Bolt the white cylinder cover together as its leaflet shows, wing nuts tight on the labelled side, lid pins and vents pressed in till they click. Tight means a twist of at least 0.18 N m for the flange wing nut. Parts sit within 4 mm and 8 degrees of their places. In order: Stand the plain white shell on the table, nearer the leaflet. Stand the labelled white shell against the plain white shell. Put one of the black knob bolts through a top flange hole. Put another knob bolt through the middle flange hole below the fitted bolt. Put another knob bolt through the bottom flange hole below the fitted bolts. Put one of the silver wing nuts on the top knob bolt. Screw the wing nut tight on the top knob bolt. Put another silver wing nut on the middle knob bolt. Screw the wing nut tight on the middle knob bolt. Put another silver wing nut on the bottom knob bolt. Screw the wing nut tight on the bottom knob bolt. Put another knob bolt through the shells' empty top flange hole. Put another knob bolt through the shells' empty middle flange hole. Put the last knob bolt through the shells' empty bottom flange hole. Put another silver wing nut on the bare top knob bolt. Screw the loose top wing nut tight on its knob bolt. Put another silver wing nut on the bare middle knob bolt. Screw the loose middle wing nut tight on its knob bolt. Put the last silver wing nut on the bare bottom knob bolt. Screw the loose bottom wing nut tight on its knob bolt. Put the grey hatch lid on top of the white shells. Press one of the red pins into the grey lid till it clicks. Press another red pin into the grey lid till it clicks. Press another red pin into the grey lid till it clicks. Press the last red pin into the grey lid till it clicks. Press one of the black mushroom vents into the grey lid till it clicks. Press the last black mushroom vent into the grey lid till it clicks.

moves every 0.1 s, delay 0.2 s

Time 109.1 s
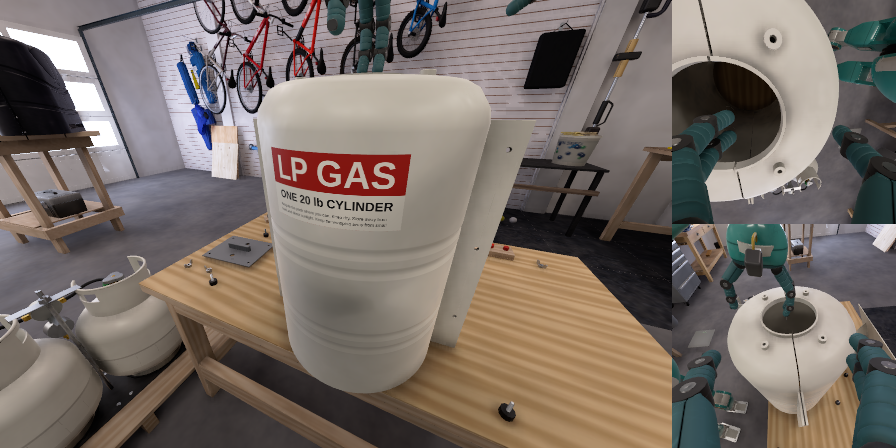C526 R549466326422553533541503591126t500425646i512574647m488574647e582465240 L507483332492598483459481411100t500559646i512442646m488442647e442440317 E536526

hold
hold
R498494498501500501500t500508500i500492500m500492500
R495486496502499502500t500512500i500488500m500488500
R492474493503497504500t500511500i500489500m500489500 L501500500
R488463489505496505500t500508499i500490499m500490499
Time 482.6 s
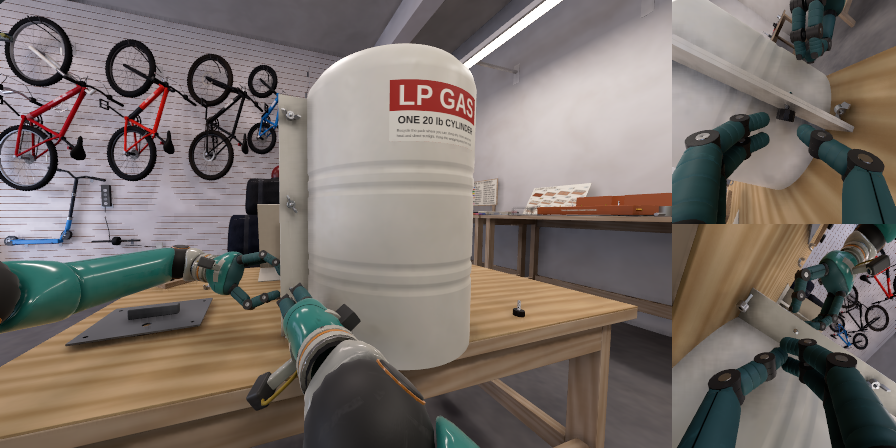C503 R487539334470510595443419490000t500495645i512504646m488504646e561559236 L471539360597515481478588459023t500520644i512479645m488479645e410522297 E506503

L509502498t500502501
L505501499
L503500499
hold
hold
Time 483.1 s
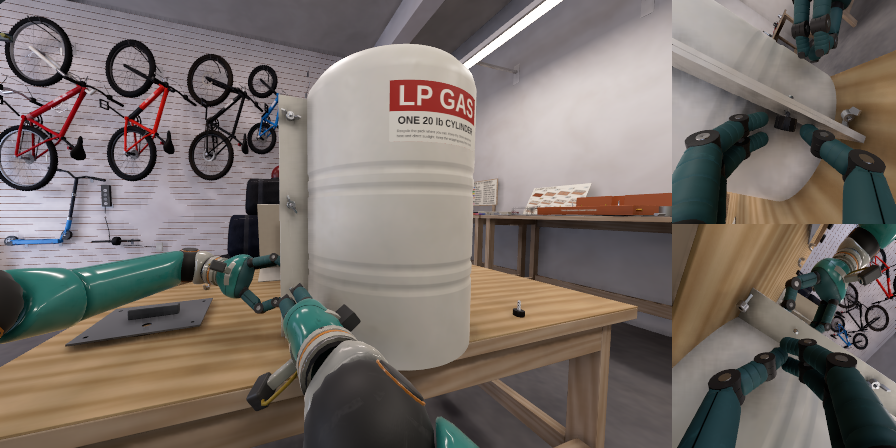C503 R487539334470510595443419490000t500495645i512504646m488504646e561559236 L476540359597515481478588458032t500525645i512476647m488476646e412524296 E506503

L500500500t500497500i500503500m500503500
Lt500495500i500505500m500505500
Lt500495500i500505500
Lt500495500i500505500m500505500
Lt500495500i500505500m500505500
Lt500495500i500505500m500505500
Lt500499500i500501500m500505500
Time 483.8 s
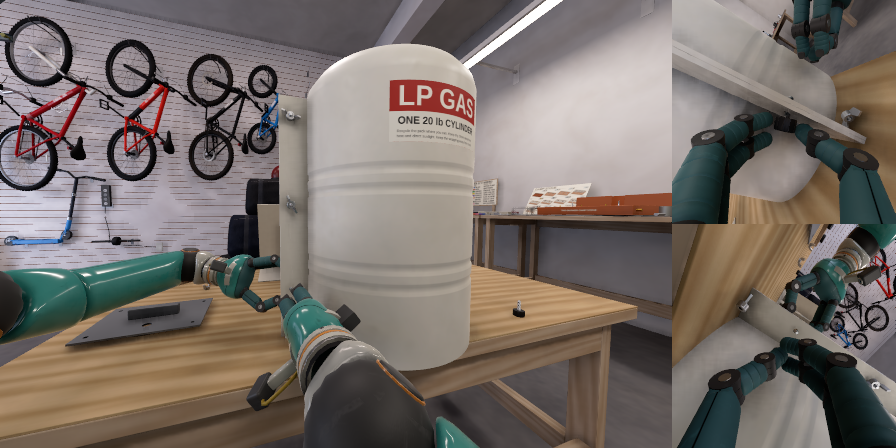C503 R487539334470510595443419490000t500495645i512504646m488504646e561559236 L476540359597515481478588458021t500519645i512481647m488481646e412524296 E506503

Lt500501500m500505500
Li500500499m500505500
Lm500505500
Lm500505500
Lm500505500
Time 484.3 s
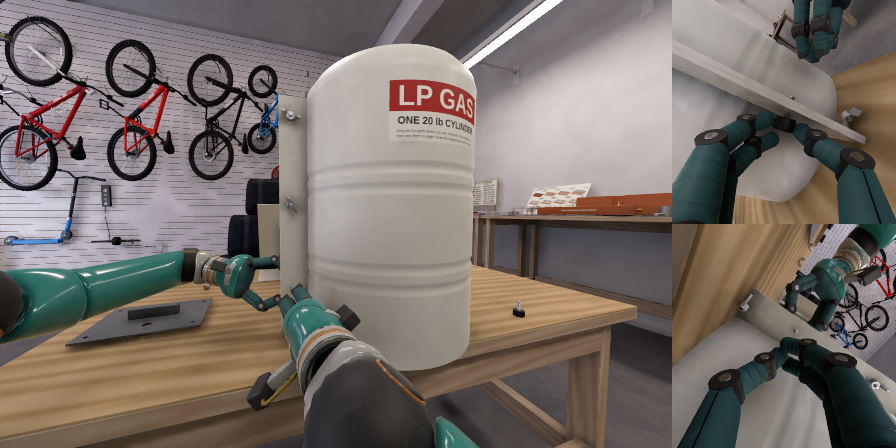C503 R487539334470510595443419490000t500495645i512504646m488504646e561559236 L476540359597515481478588458016t500518646i512482647m488489647e412524296 E506503

Lt500495498i500503499m500503499
Lt500483493i500512496m500510495
Lt500473487i500521492m500517490
Lt500473485i500525489m500518489
Li500529487m500513493
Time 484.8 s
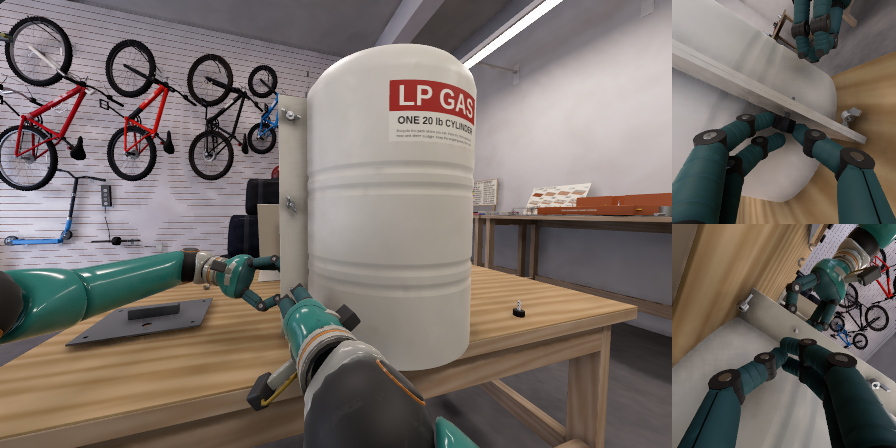C503 R487539334470510595443419490000t500495645i512504646m488504646e561559236 L476540359597515481478588458008t500515645i512483646m488496645e412524296 E506503

Lt500478488i500531486
Lm500509495
Li500531485
L500500500500499500500
L499500499499497500500
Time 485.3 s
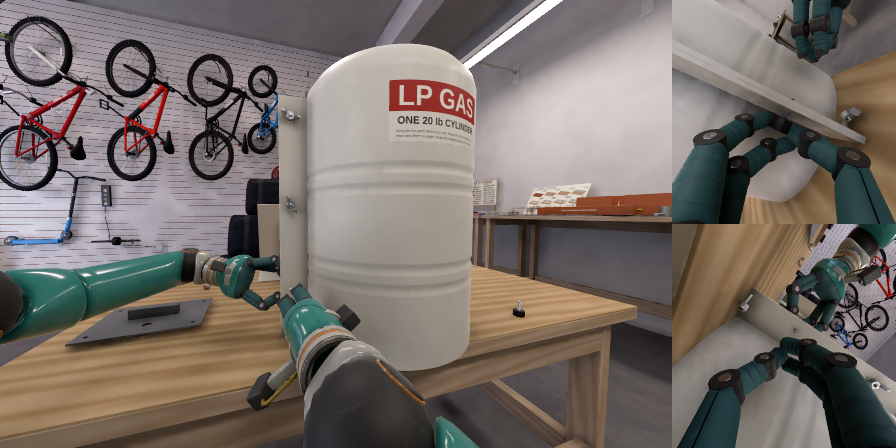C503 R487539334470510595443419490000t500495645i512504646m488504646e561559236 L476541359597515481478588458000t500510643i512481647m488506641e412524296 E506503

L499500497499495500500
L499500496499493499500
L499500497499493499500
L499500496498493499500
L499500497498494499500
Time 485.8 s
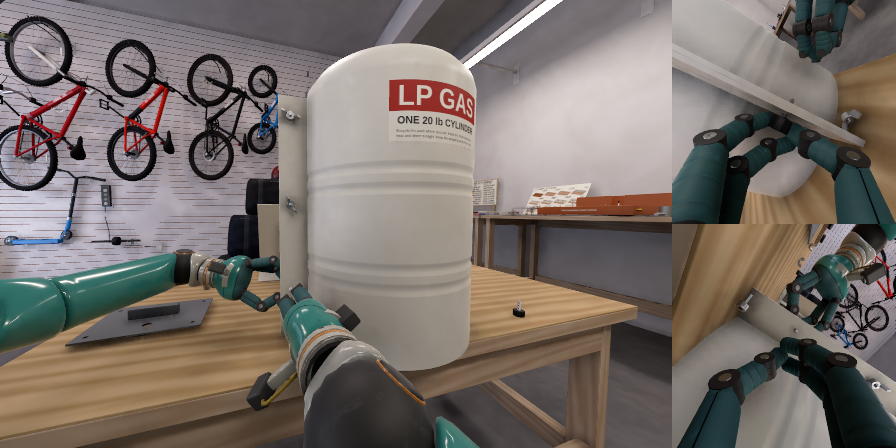C503 R487539334470510595443419490000t500495645i512504646m488504646e561559236 L476541358598515488481588456000t500510643i512481647m488506641e408528291 E506503

L499500497499495499500
L499499498500497499500
hold
L500500499
Lt500479489i500531484
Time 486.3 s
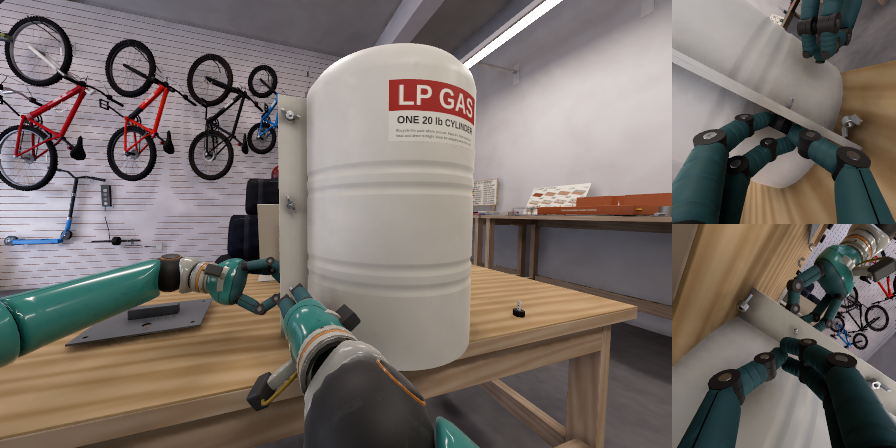C503 R487539334470510595443419490000t500495645i512504646m488504646e561559236 L476541357599513498487587452000t500511643i512481647m488506641e404532285 E506503

Lt500485493i500527487m500505497
L500500500499501500500t500483492i500529486m500506496
L500500500499503500500t500480490i500531485m500508495
L501500500499504500500t500480490i500530485
L501501501499505499500t500486494i500526488m500503498
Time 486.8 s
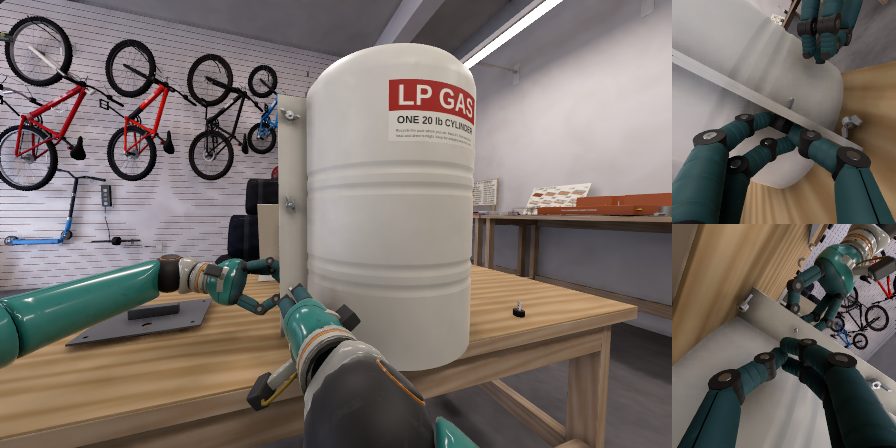C503 R487539334470510595443419490000t500495645i512504646m488504646e561559236 L476541357599513497487587452001t500511643i512481647m488506641e405531285 E506503

L501500501498506499500t500492498i500521491m500499501
L501500501498505500500t500494499i500520492m500497502
L501500500499504500500t500492497i500520491m500499500
Lt500488494i500522490m500503498
Lt500484493i500524489m500505497
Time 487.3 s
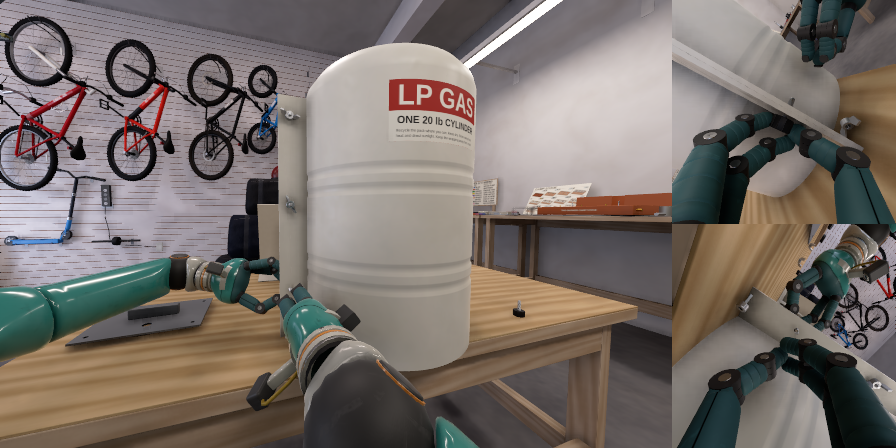C503 R487539334470510595443419490000t500495645i512504646m488504646e561559236 L476541357599512488484586451003t500512645i512482647m488504642e408529290 E506503

Lt500481491i500526488m500507496
Lt500485493i500524489m500504498
Lt500482491i500526487m500505497
R498500499500498498500t500501499i500500499m500500499 Lt500479489i500528486m500507496
R496499498501496495500t500494500i500506500m500506500 Li500529486
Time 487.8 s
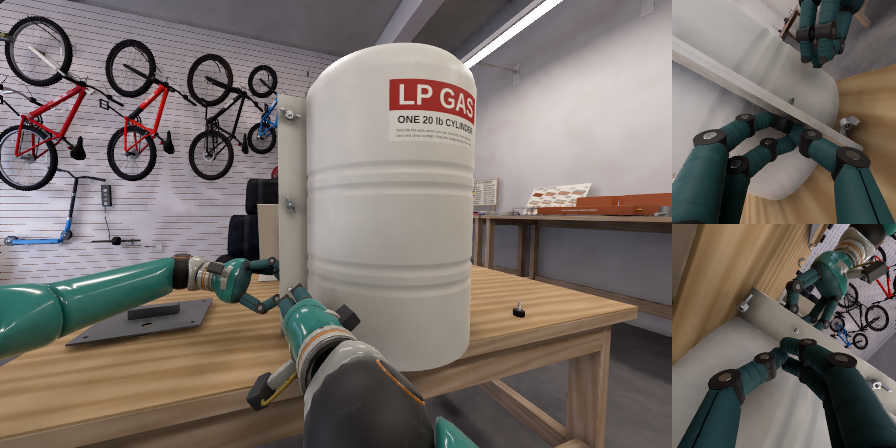C503 R487539334470510595443419490000t500495645i512504646m488504646e561559236 L476541357598512486483586451001t500512645i512482646m488506641e409528291 E506503

R493498496502491491500t500489501i500511501m500511501 Lt500485493i500524489m500503498
R489497495503487486500t500488501i500511501m500511501 Lt500491497i500520492m500498501
R486497494504483481500 Lt500493498i500519493m500497502
R484497493506480478500t500497500 Lt500492497i500519492m500499501
R485497493507479477500e534471551 Lt500487495i500522491m500502499
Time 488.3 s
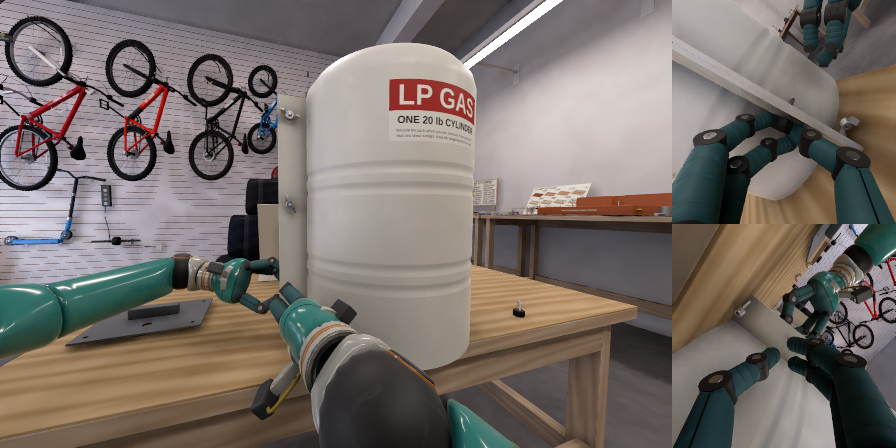C503 R484538332460512591434428480010t500486645i512513646m488513646e568557243 L476541357598512486483586451002t500512645i512482646m488505641e409528291 E506503

R487497494508479476500 Lt500484493i500524489m500505497
R488497496509480476500 Lt500481491i500526488m500506496
R488497497510480476500 Lt500486493i500523489m500503498
R490497497511481476500 Lt500492497i500519492m500498501
R491498498511481476500 Lt500493497
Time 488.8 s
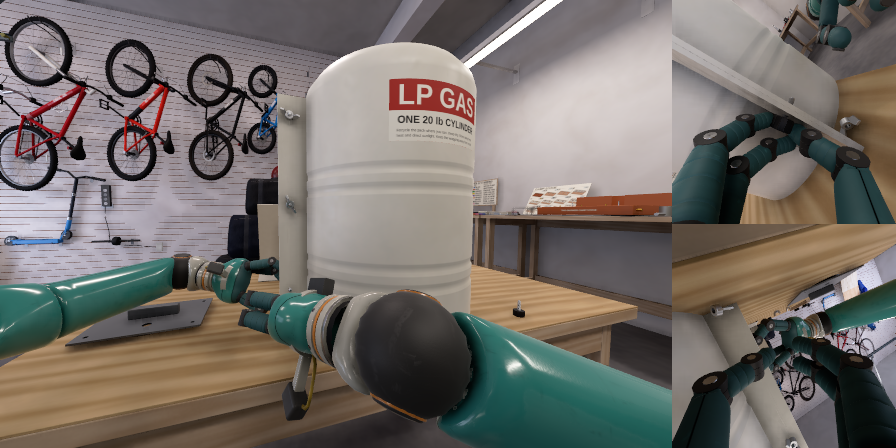C503 R475537328436523573424466444017t500483645i512516646m488516647e584541269 L476541357598512486483586451001t500513645i512482646m488506641e409528291 E506503

R492499499511481476500 Lm500498501
R493498500512481476500 Lt500489496i500520491m500501500
R493498499513482476500 Lt500488495
R494499500513482476500 Lt500491497i500518493m500499501
R495499501513482476500
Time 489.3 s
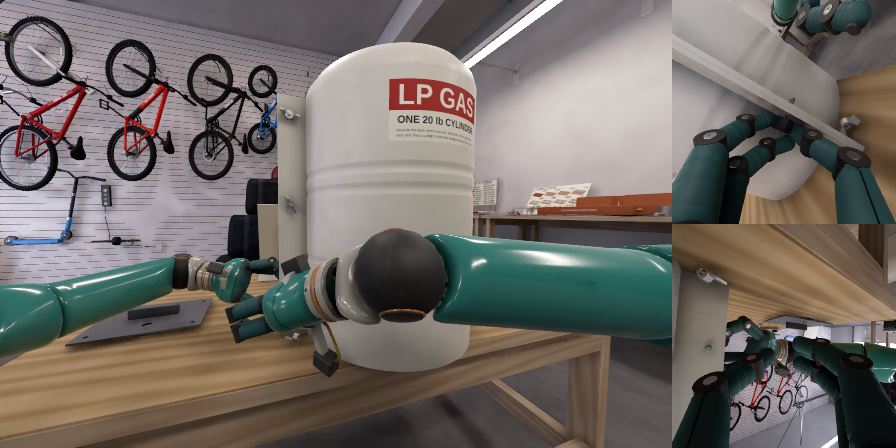C503 R470537326427540555445514418017t500483645i512516646m488516647e587514291 L476541357598511486483586451003t500513645i512483646m488504641e409528291 E506503

R495499501513483476500 Lt500489495i500520491m500501499
R496499501513483476500 Lt500485494i500522490m500503498
R497499502513483475500e474444513 Lt500482492i500525489m500505497
R497500502513483475500 Lt500487494i500522490m500502499
R497500502513484475500 Lt500492497i500518492m500498501
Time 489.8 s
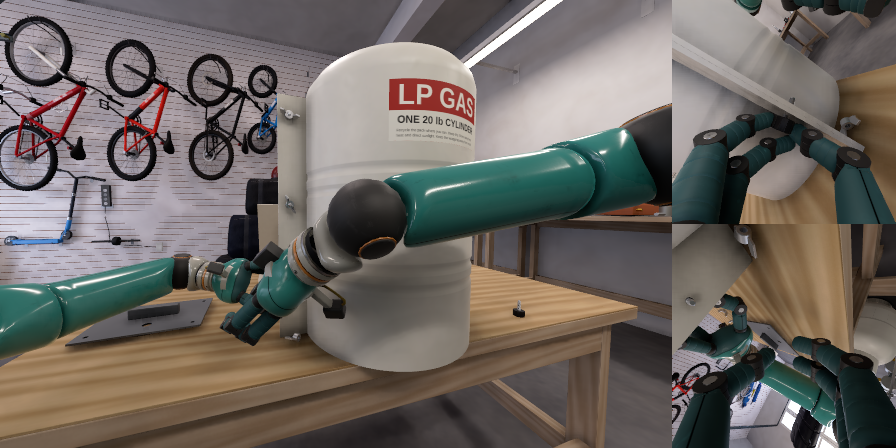C503 R467537326433559545489552415017t500483645i512516646m488516647e579486303 L476541357598512486483585451002t500513645i512483646m488505641e409528291 E506503

R499501503513484475500
R499501504513484475500
R500502504513485474500
R501502504512486474500
R502502505511486473500 Lt500488495i500520491m500501499
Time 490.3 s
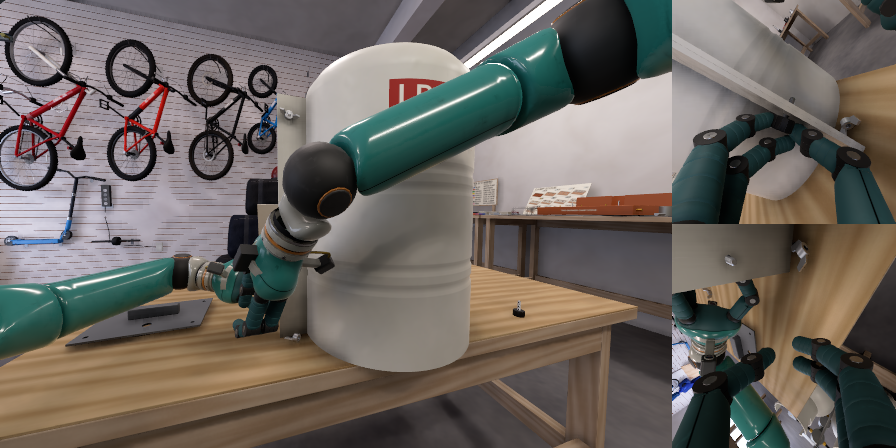C503 R467538328452575545542565437017t500483645i512516646m488516647e562460305 L476541357598511486483586451003t500514645i512483646m488504642e409528291 E506503

R503503506511486472500 Lt500485493i500522490m500503498
R503504507511486472500e457481485 Lt500489496i500519492m500501500
R504505507510487471500 Lt500491497i500518493m500498501
R506505508509489471500e464499488
R508505509508490471500e473511494 Lt500488495i500520492m500501500
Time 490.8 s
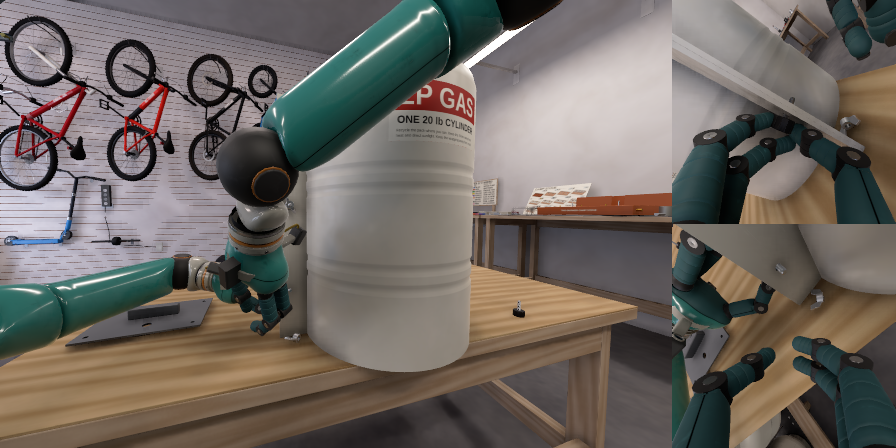C503 R469540332480582553584542467017t500483645i512516646m488516647e540446299 L476541357598512486483585451002t500513645i512483646m488505641e409528291 E506503

R509506510508491470500 Lt500484493i500522490m500504498
R510508511507492470500 Lt500489495i500519492m500501500
R510507511505494472500 Lt500491497i500517493m500498501
R509506510504495476500
R507505508503497482500
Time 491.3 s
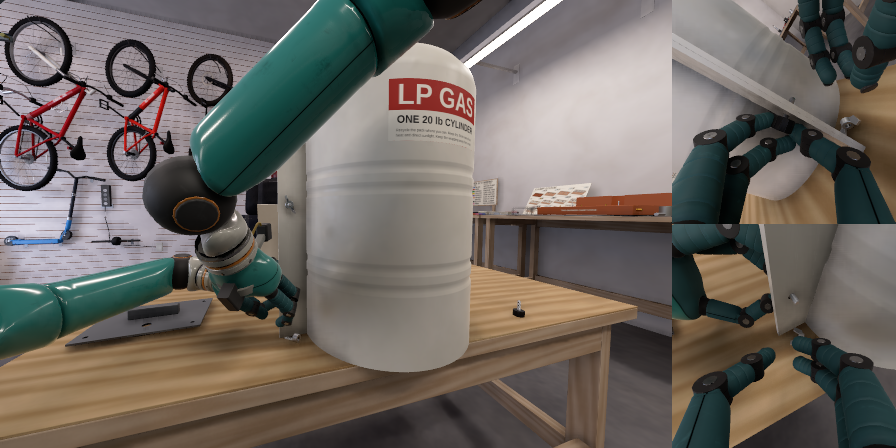C503 R474544338514575565599492488017t500483645i512516646m488516647e522450294 L476541357598512486483586451003t500514645i512483646m488505641e409528291 E506503

R505504506502498488500 Lt500489496i500518493m500501500
R503502503501499494500 Lt500490496i500517493m500499500
hold
hold
R501503502
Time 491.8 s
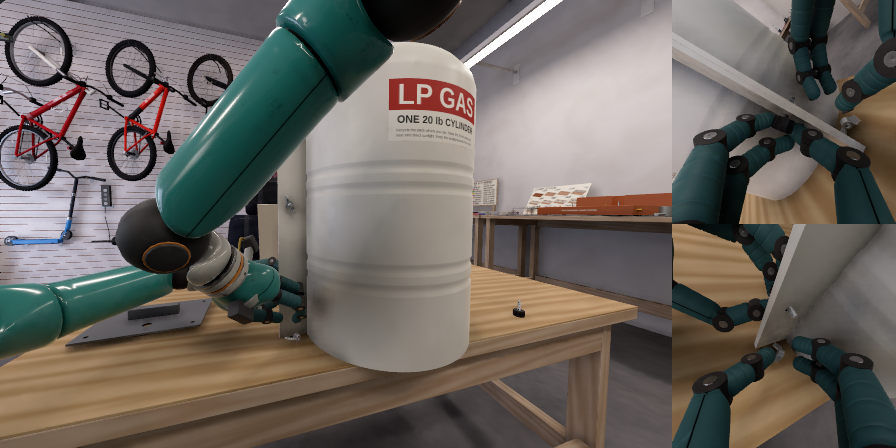C503 R478546342531565570593463493017t500483645i512516646m488516647e514456290 L476541357598512486483585451004t500514646i512483646m488504642e409528291 E506503

R502507505
R504510508
R504512509
R504512508
R503511506
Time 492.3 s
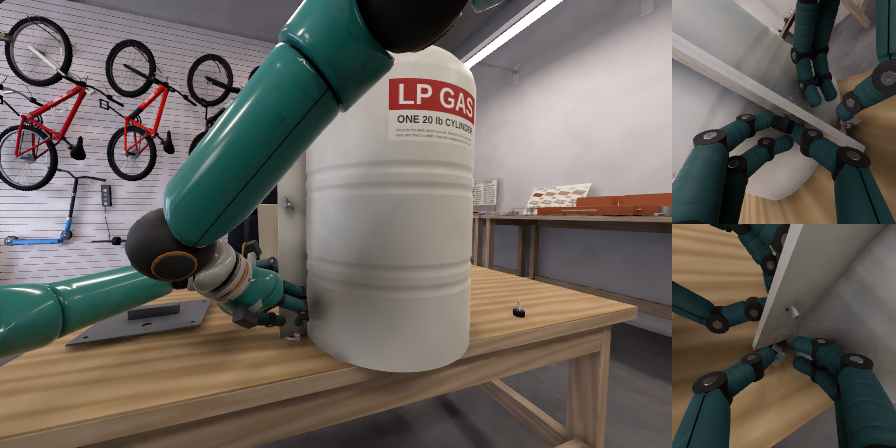C503 R479548344531565570593463493017t500483645i512516646m488516647e514459291 L476541357598512486483585451004t500514646i512483646m488503642e409528291 E506503

R502510503
R500508501e497504498
R500508500
R500508500
R500507500
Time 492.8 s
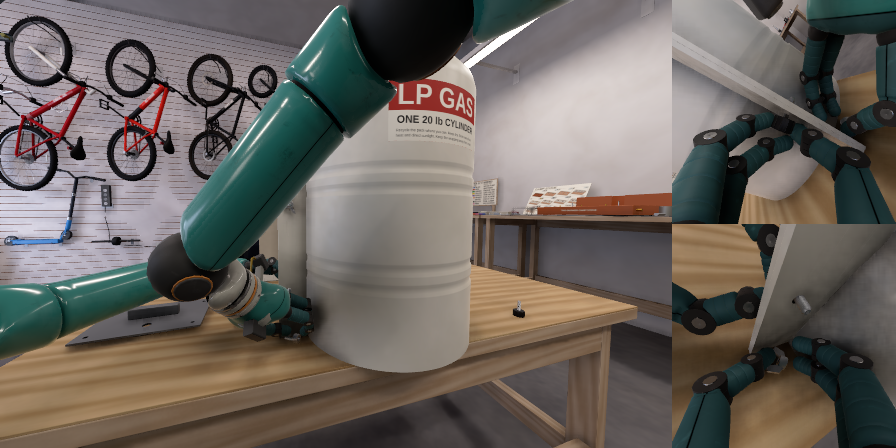C503 R481555346531565570593463493017t500483645i512516646m488516647e514464292 L476541357598512486483585451004t500514646i512483646m488503642e409528291 E506503

R500505500
Rt500497501
hold
Rt500495502
hold
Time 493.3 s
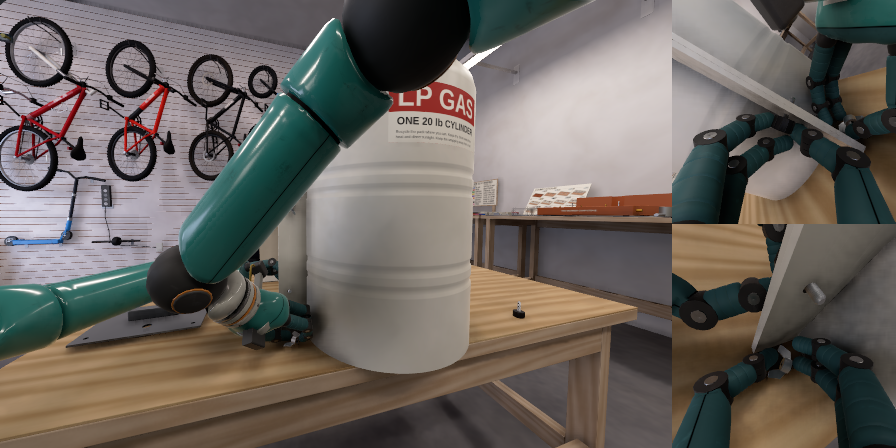C503 R480557347531564570593464492014t500485644i512516646m488516647e513466292 L476541357598512486483586451004t500514646i512483646m488503642e409528291 E506503

Rt500500502i500496500m500496500 Lt500489495i500518492m500502499
R500502497t500502501i500495500m500495500 Lt500486493i500521491m500504498
R500501495500500499500t500502501m500495500 Lt500487494i500520492m500503499
R500500496t500504501i500495500m500495500 Lt500489495i500518492m500501500
Rt500503501i500495500m500495500 Lt500489496
Rt500504500i500495500m500495500
Rt500500499i500495500m500500499
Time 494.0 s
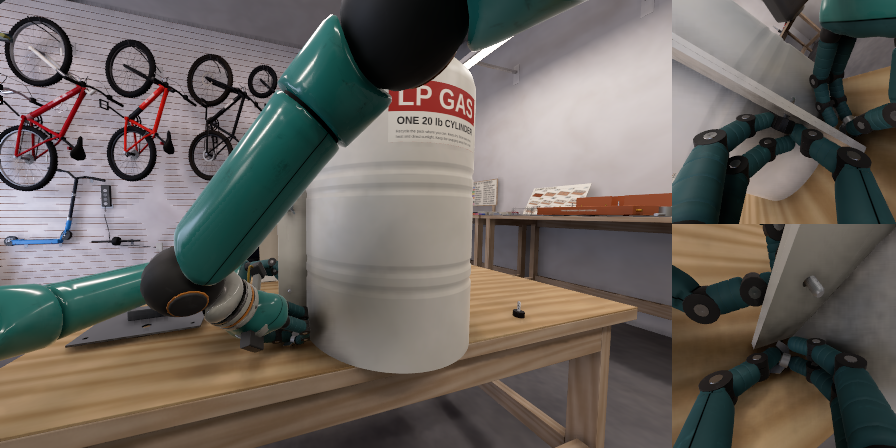C503 R480557345531564570593463493006t500488645i512511647m488511647e513466291 L476541357598511486483586451003t500514645i512483646m488504641e409528291 E506503

Rt500502499i500499500m500497499
Rt500505498i500498499m500495498
hold
hold
Rm500494498
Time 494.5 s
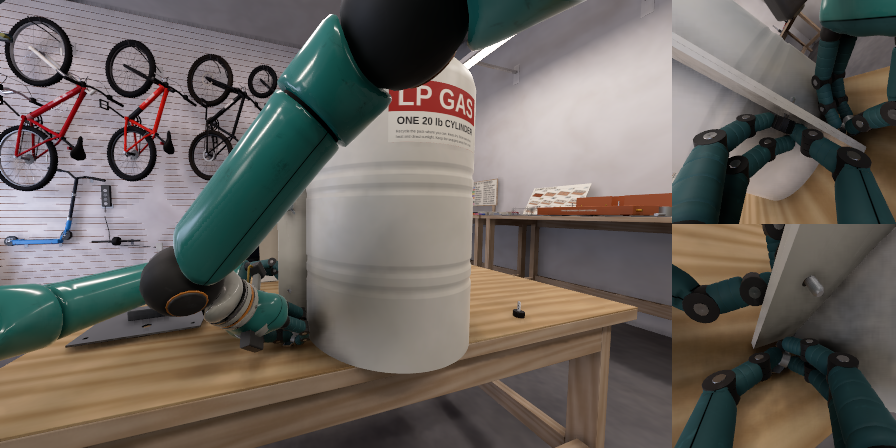C503 R480557345531564570593463493001t500490645i512506646m488510647e513466291 L476541357598511486483586451003t500514645i512483646m488504642e409528291 E506503

hold
hold
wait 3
R499499499
R499497498
R499495498
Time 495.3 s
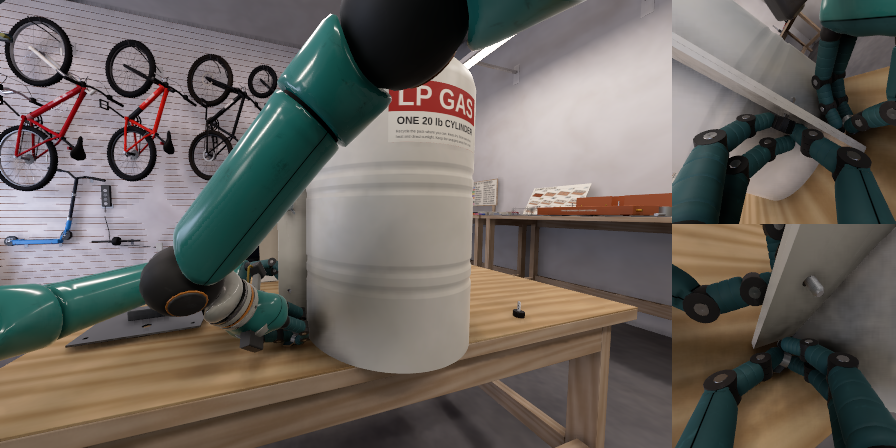C503 R480557345531564570593463493000t500491645i512505646m488510647e513466291 L476541357598512486483586451003t500514645i512483646m488504642e409528291 E506503

R499494498
R499495498
R499496498
hold
hold
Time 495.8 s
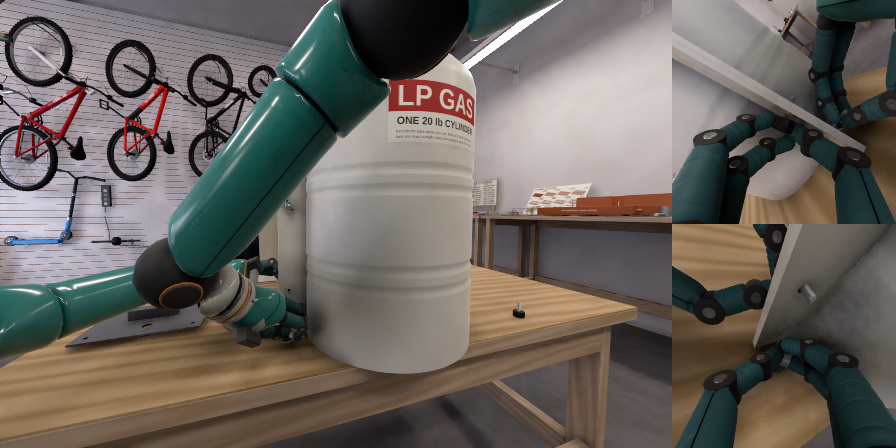C503 R480554344531564570593463493000t500491645i512505646m488510647e513464291 L476541357598512486483586451003t500514645i512483646m488504642e409528291 E506503

hold
R498499497
R495498494
R491497490500499500500
R489497487500498500500
R488498487500493500500
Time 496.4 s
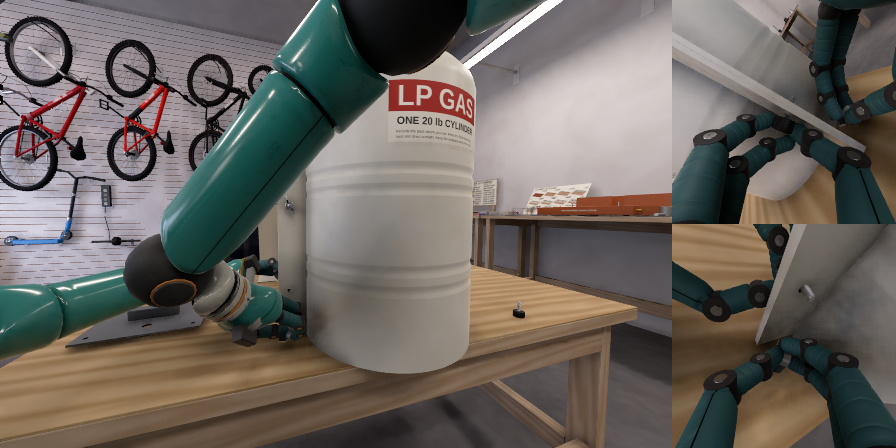C503 R478553343531564570593463493000t500491645i512505646m488510647e512463291 L476541357598512486483585451003t500514645i512483646m488504642e409528291 E506503

R489499490500488500500
R490499493500484500500e500486497
R491500495500481500500
R491500495500481500500
R491500495500480500500
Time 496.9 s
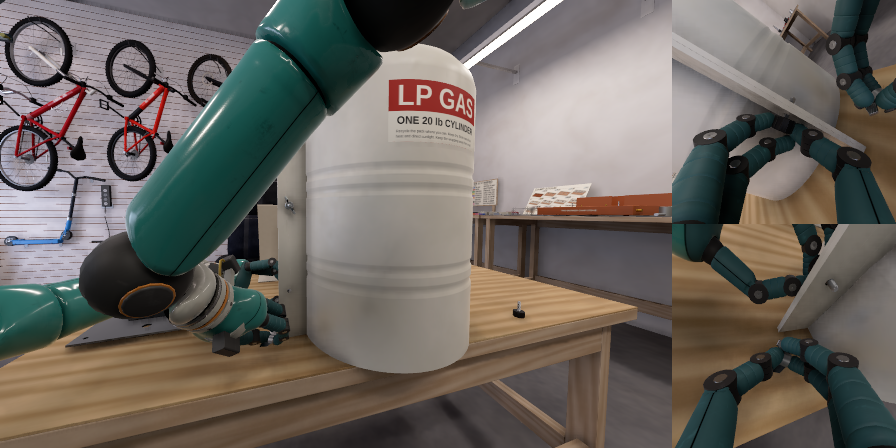C503 R472552337519564575593463509000t500491645i512505646m488510647e510458289 L476541357598512486483585451003t500514645i512483646m488504642e409528291 E506503

R491501494499480500500
R490501495499481500500
R490501495500481500500
R492501495500482500500
R494502496500485500500
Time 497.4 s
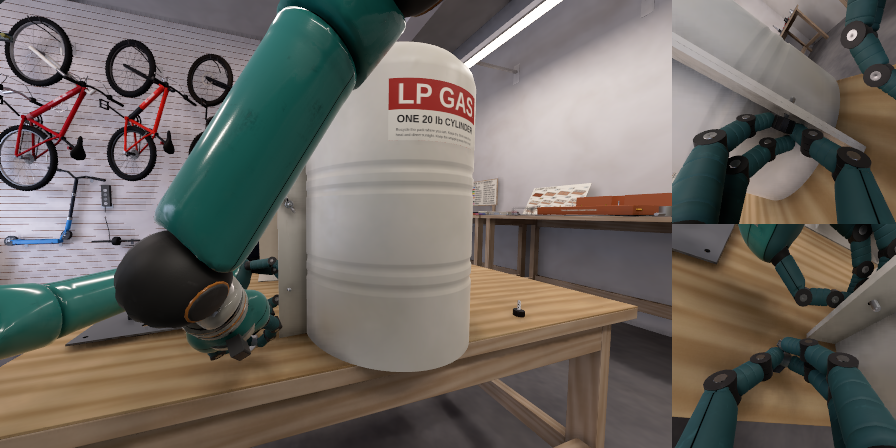C503 R466552334490565576583463542000t500491645i512505646m488510647e514452289 L476541357598512486483586451003t500514646i512483646m488504642e409528291 E506503

R495504498500490501500
R497507499500495501500
R499508500500498500500
R500506500
R500504500
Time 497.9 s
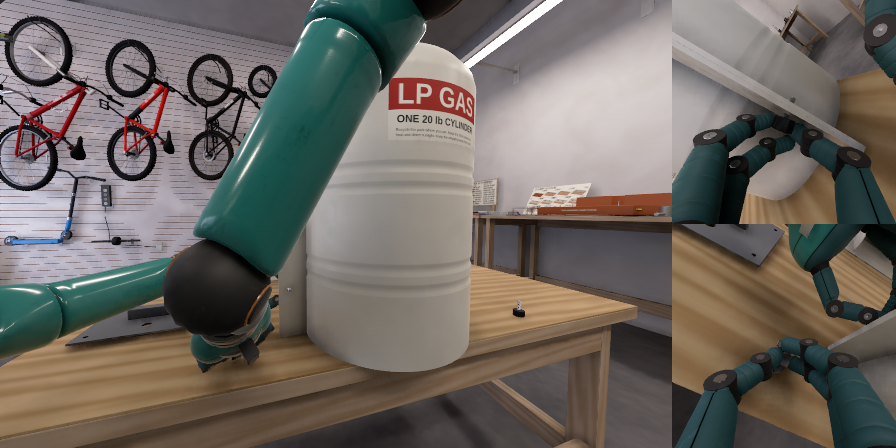C503 R463554332472564571571464560000t500491645i512505646m488510647e517452292 L476541357598512486483586451003t500514646i512483646m488504642e409528291 E506503

hold
hold
Rt500503499m500493497
hold
hold
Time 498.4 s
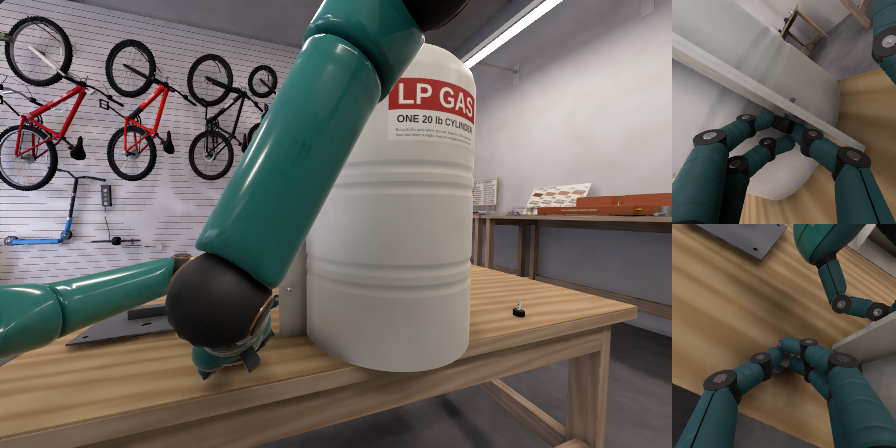C503 R462556332472564571571463561000t500491645i512505646m488510647e517454292 L476541357598512486483586451003t500514646i512483646m488504642e409528291 E506503

hold
Rt500502500m500497499 Lt500488495i500517493
Rt500501500m500500501
Rt500499500i500502500m500502500
Rt500497499i500503500m500503499
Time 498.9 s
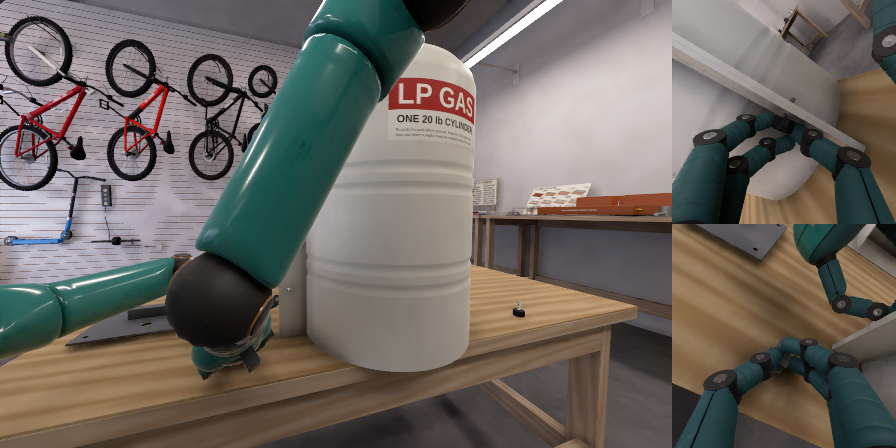C503 R462556332472564571571463561000t500490646i512505646m488510647e517454292 L476541357598512486483586451003t500514645i512483646m488504642e409528291 E506503

Rt500496499i500505500m500503499
Rt500492500i500510501m500507500
Rt500492500i500510501m500507500
Ri500508501m500505500
Rt500495501
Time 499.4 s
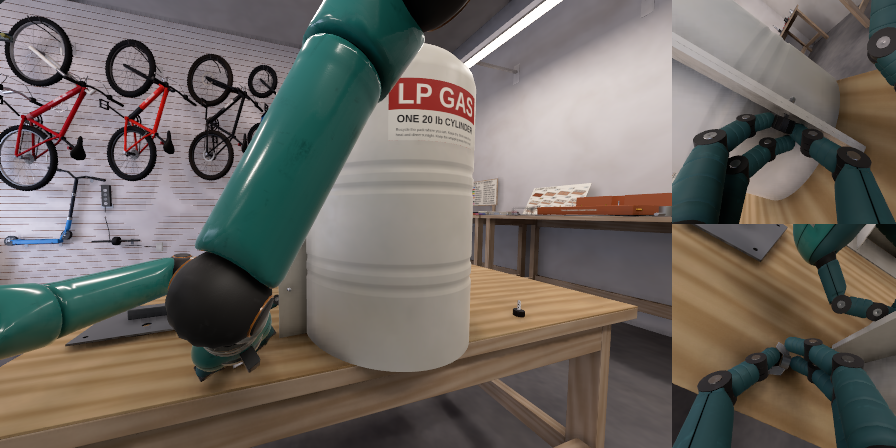C503 R462556332472564571571463561010t500486645i512511646m488514647e517454292 L476541357598512486483586451003t500514645i512483646m488504642e409528291 E506503

Rt500495501
hold
Rt500495501
hold
Rt500495502
Rt500495502
hold
R500501499t500494502
R500500499
R500497500
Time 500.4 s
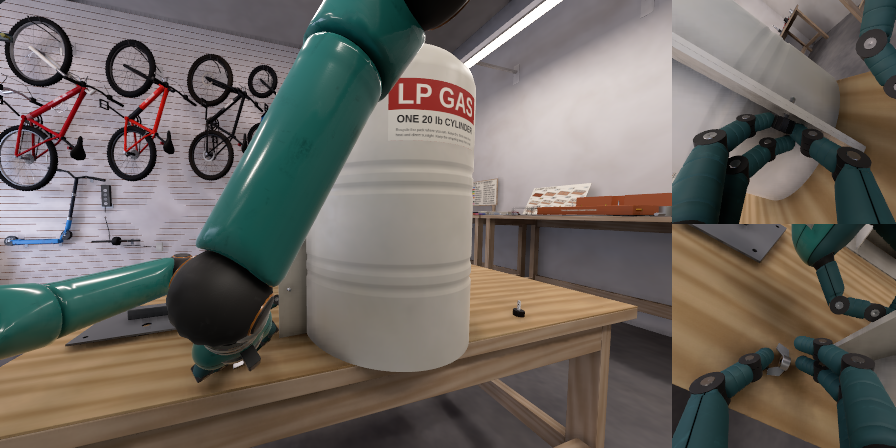C503 R463556332472564571571463560021t500481645i512518647m488519647e517454292 L476541357598512486483586451003t500514645i512483646m488504642e409528291 E506503

R500493500
R499489500t500499500
R499485500t500503499
R500485500t500504499
R501488500
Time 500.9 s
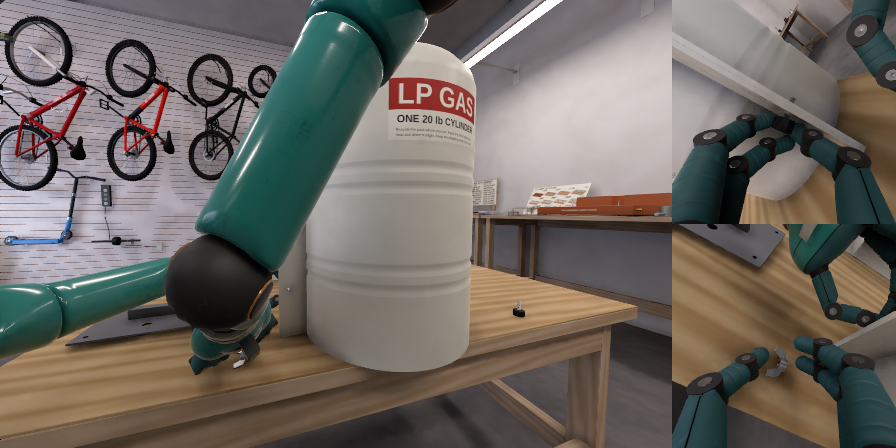C503 R462552332472564571571464561026t500476647i512518647m488519647e517451291 L476541357598512486483586451003t500514645i512483646m488504642e409528291 E506503

R500492500
hold
hold
hold
R500497500499503502500t500496500i500505500m500504500
R500494500498507506500
